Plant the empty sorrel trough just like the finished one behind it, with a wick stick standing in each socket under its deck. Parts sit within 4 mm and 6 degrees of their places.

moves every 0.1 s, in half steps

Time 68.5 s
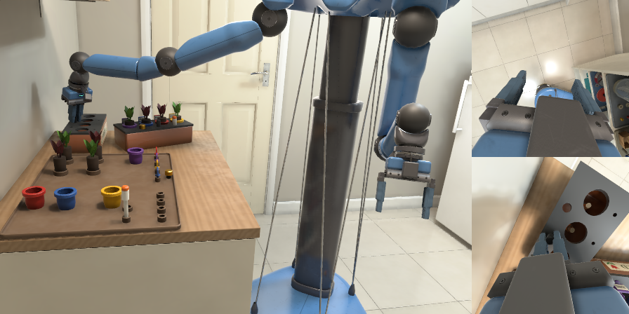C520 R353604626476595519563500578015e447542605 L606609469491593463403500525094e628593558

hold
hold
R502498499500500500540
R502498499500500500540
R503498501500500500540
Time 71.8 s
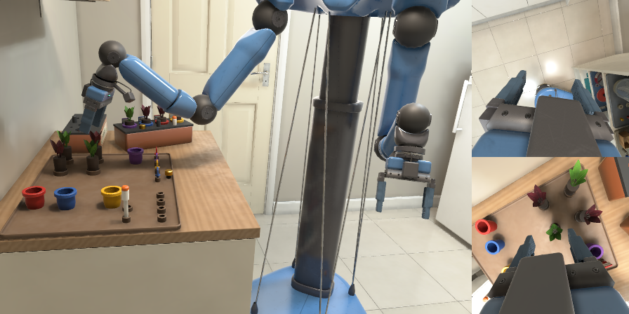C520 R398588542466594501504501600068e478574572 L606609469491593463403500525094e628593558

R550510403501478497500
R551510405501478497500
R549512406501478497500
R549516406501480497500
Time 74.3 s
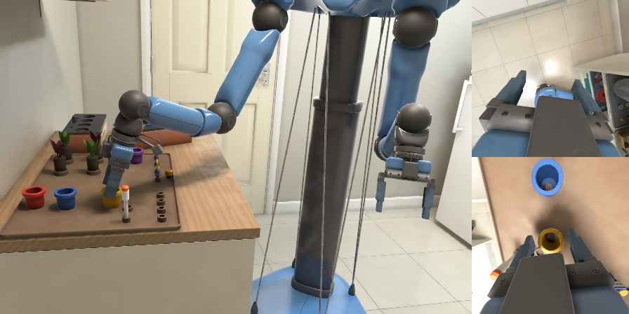C520 R424613492471595491468500595068e493577556 L606609469491593463403500525094e628593558

hold
hold
hold
R500500500500500500481
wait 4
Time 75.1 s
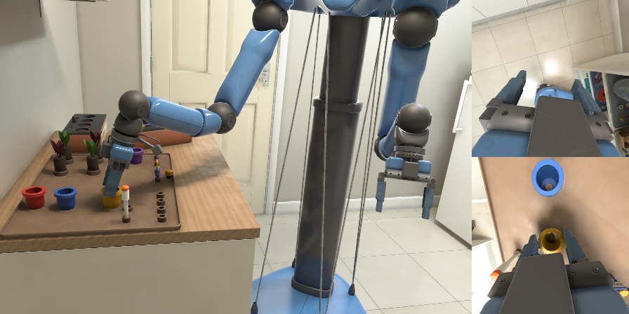C520 R424613492471595491468500595053e493577556 L606609469491593463403500525094e628593558

hold
R500494500
R500484500500500500495
R500466500
R501448502
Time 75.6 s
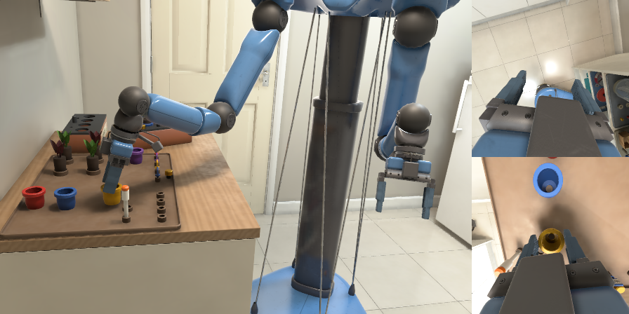C520 R424609492471595491468500595053e493576555 L606609469491593464403500525094e628593558

R495436512
R484432532
R472434554500502500500
R462444574
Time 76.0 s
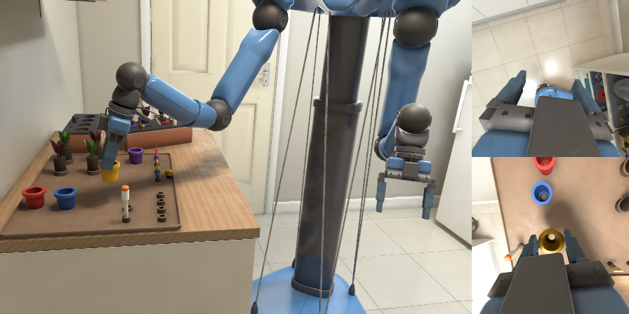C520 R421595499471595490469500595053e489574556 L606609469491593464403500525094e628593558

R457452584499502503500
R455456585497502506500
R453458586496502509500
R453460589494502510500
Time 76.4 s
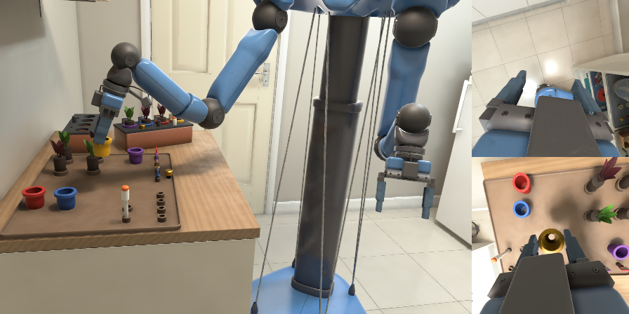C520 R412586515468594489470501595053e484575563 L606609469491593463403500525094e628593558

R453464589495504512500
R453468589497504511500
R452474591500504507500
R450480592500504504500
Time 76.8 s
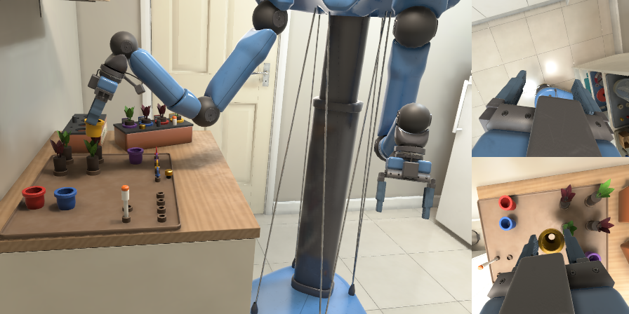C520 R400578537460591487472502596053e479575572 L606609469491593463403500525094e628593558

R451486594501504502500
R452490596503504501500
R454498595505504497500
R454506595505504492500
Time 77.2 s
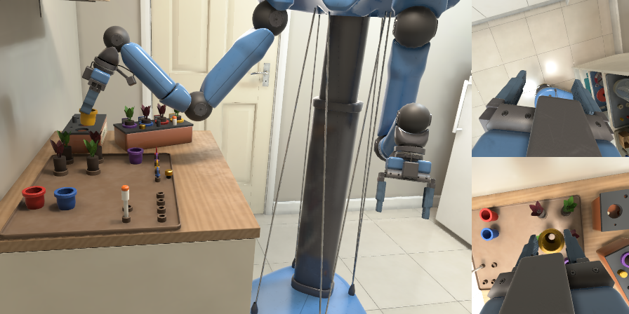C520 R389576558460591490475500597053e473573580 L606609469491593463403500525094e628593558

R456510594503504489500
R457516593503504489500
R456520594503504489500
R455522592502504492500
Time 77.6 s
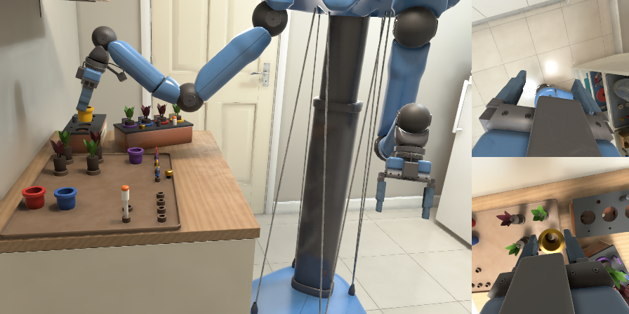C520 R379580578468594493477500597053e465567589 L606609469491593463403500525094e628593558

R455524589
R457528588502502499500
R461530576
R470532560500502500500
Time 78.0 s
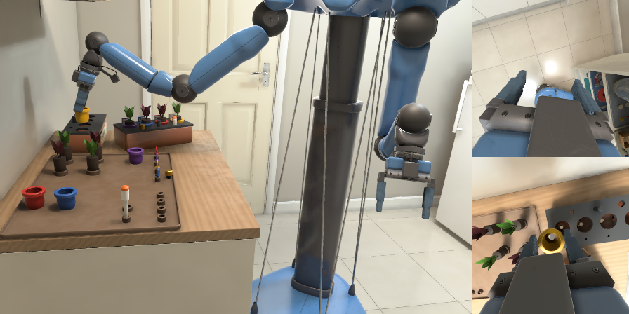C520 R369586597470595494479500598053e460562598 L606609469491593463403500525094e628593558

R480530540
R490524518
R497514506
R500506500
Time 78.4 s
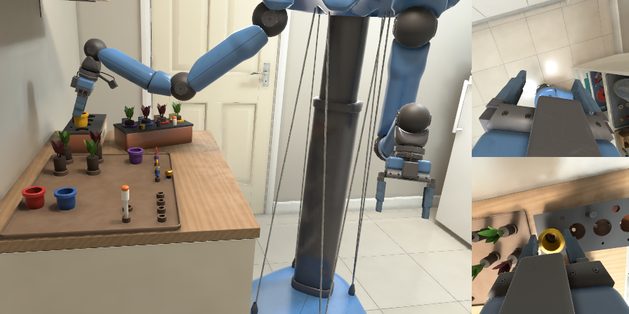C520 R366592603470595494480500598053e459562601 L606609469491593463403500525094e628593558

hold
hold
hold
hold
R501504502
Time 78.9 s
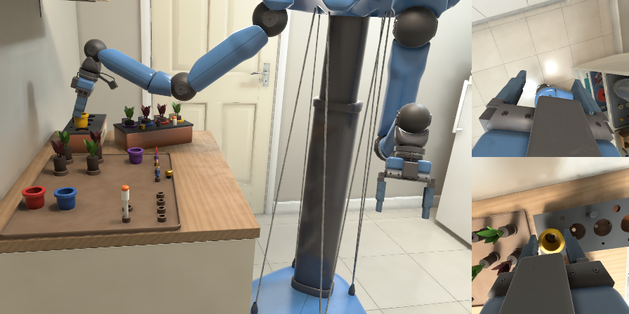C520 R366592603470595494480500598053e459562601 L606609469491593463403500525094e628593558

R503510501
R503524501
R500536500
R500538500
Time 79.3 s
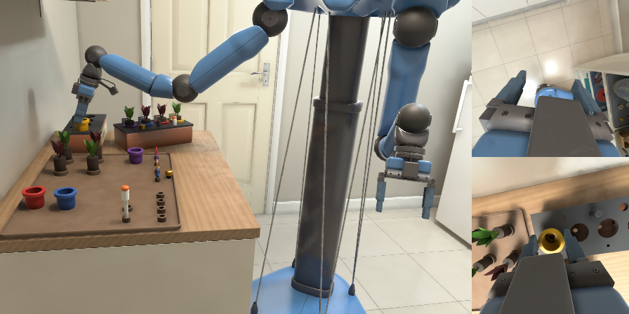C520 R366598603470595494480500598053e461563601 L606609469491593463403500525094e628593558

R500532500
R500526500
R500520500
R500512500
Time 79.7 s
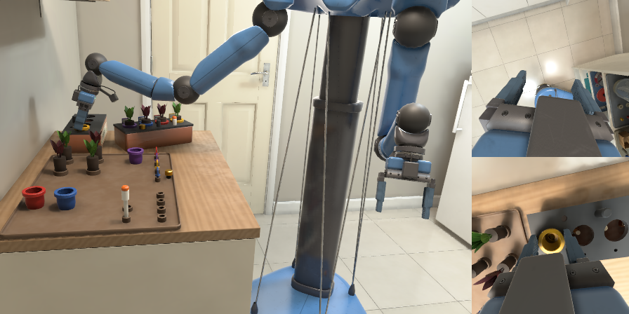C520 R366604603470595494480500598053e462564601 L606609469491593463403500525094e628593558

R503508501
hold
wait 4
R500502500500500500515
hold
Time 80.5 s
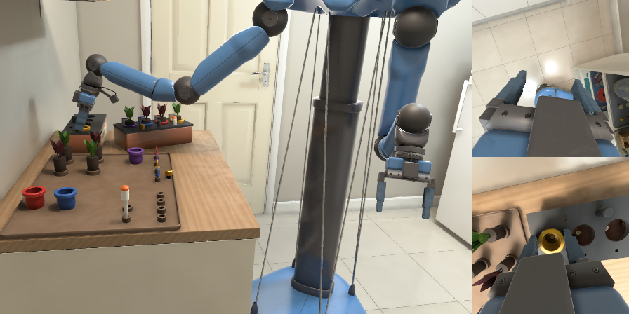C520 R366604603469595494480500598053e462565600 L606609469491593463403500525094e628593558

hold
hold
hold
hold
R498496501
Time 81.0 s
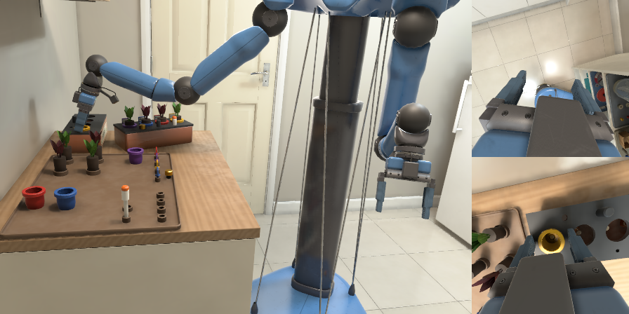C520 R366605603470595494480500598068e462565600 L606609469491593463403500525094e628593558

R500492500
R500488500
R500484500
R499474491
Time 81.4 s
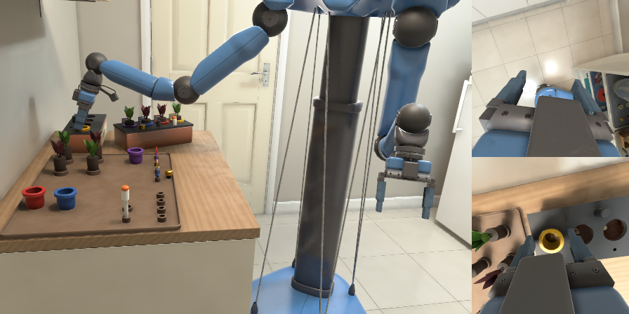C520 R366603603470595494480500598068e462564601 L606609469491593463403500525094e628593558

R502462476499498503500
R505454453
R507456429499496503500
R507460410499494503500
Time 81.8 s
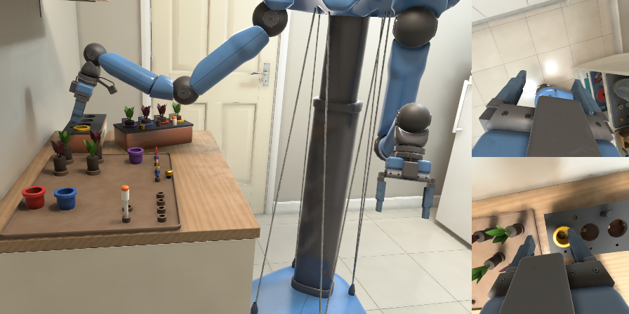C520 R367593593468594493478500597068e461564596 L606609469491593463403500525094e628593558

R507468403499494503500
R506470401499494505500
R508472400499492505500
R508474400498492504500
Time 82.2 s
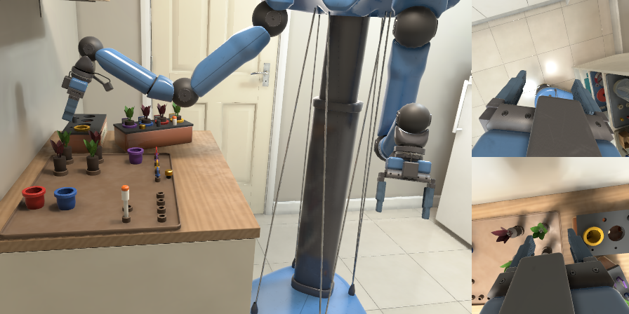C520 R369587571465593491473499596068e462564586 L606609469491593463403500525094e628593558

R508478400498492504500
R508484400499492505500
R507490398497492506500
R506498396497492506500
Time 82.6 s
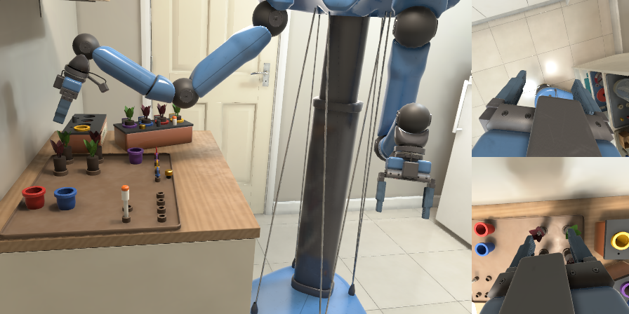C520 R371583549462592487467500594068e463563577 L606609469491593463403500525094e628593558

R509506397499492505500
R508512400499492505500
R507516398496492505500
R508522400496492505500
